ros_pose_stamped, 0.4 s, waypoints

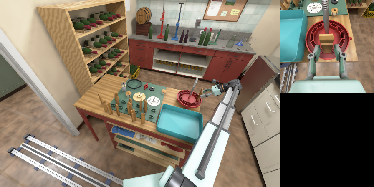R 654 -482 152, 37 67 -65, 88 -48 0, 44. Base. Camera 37 157 828, 72 -11 -69, -15 -99 0
pose: {position: {x: 0.6536, y: -0.4821, z: 0.1519}, orientation: {x: -0.781, y: -0.461, z: -0.362, w: 0.214}}
gripper: {position: 0.0438}
base: {forward: 0.0000, left: 0.0000, turn_left: 0.000}

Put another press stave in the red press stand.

pose: {position: {x: 0.6508, y: -0.4727, z: 0.2423}, orientation: {x: -0.788, y: -0.454, z: -0.360, w: 0.208}}
gripper: {position: 0.0443}
base: {forward: 0.0001, left: 0.0001, turn_left: 0.000}
